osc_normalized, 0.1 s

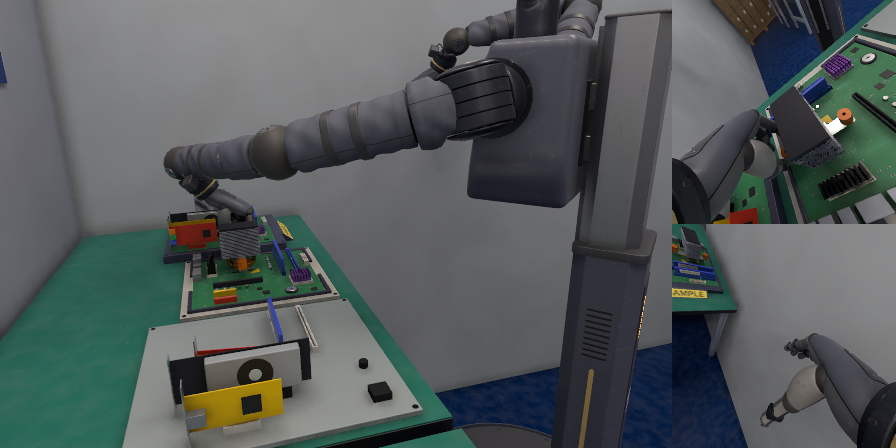R 461 -353 293, 0 0 -100, 100 0 0, 96, tips 15 -12 123, 21 106 124, 4 106 125, -13 107 122, -28 104 102. L 603 247 40, 1 0 -100, 62 79 0, 3, tips 3 -33 124, 27 -59 126, 7 -45 69, -10 -41 62, -22 -41 56. Base. Camera -202 921 388, 59 -76 -29, -80 -60 -3

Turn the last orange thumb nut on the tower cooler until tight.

[0.000, 0.000, 0.000, 0.000, 0.000, 0.000, -1.00, 0.000, 0.000, 0.000, 0.000, 0.000, 0.000, 0.000, 0.000, 0.000, 0.000, 0.000, 0.000, 0.000, 0.000, 0.000, 0.000, 0.000, 0.000, 0.000, 0.000, 0.000, 0.76, 0.027, 0.005, 0.001, -0.019, 0.001, 0.001, 0.000, 0.000, 0.000, 0.000, 0.000, 0.000, 0.000, 0.000, 0.000, 0.000, 0.000, 0.000]
